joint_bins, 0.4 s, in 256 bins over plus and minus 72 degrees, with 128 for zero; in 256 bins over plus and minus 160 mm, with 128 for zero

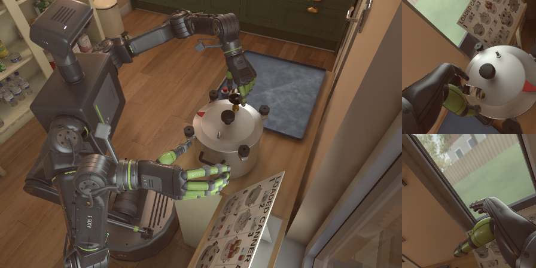R joints 49 56 12 120 60 -78 89, 476 -341 412, 69 68 -25, 72 -66 20, 96, tips 15 -12 123, 21 106 124, 4 106 125, -13 107 122, -28 104 102. L joints 102 26 -74 79 98 -76 -2, 543 38 239, 1 1 -100, -55 84 0, 45, tips 15 -6 124, 15 -88 126, 6 -43 74, -10 -40 66, -21 -39 59. Torso joints 295. Base. Camera 525 -684 898, -10 64 -77, 99 10 -4

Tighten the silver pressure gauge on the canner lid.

128 128 128 128 128 128 128 255 128 128 128 128 128 128 128 128 128 128 128 128 128 128 128 142 123 111 143 98 117 217 118 128 128 128 128 128 128 128 128 128 128 128 128 128 128 128 128 128 128 128
